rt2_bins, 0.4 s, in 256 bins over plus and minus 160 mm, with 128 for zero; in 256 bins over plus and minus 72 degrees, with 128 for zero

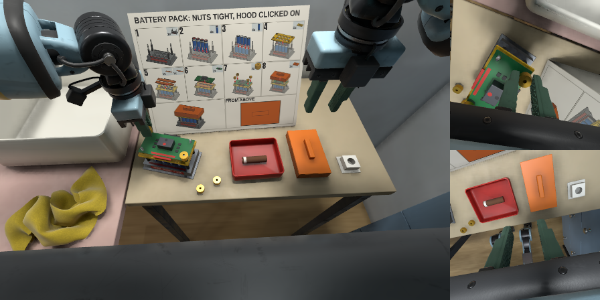R 447 -193 1021, 1 1 -100, 0 -100 -1, 35. L 506 169 902, 1 0 -100, 99 11 1, 18. Base. Head -3 58. Camera 183 -4 1298, 53 -3 -84, -5 -100 0

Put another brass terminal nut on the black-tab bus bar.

0 128 128 128 128 128 128 173 128 128 123 128 128 128 227 128 128 128 128 128
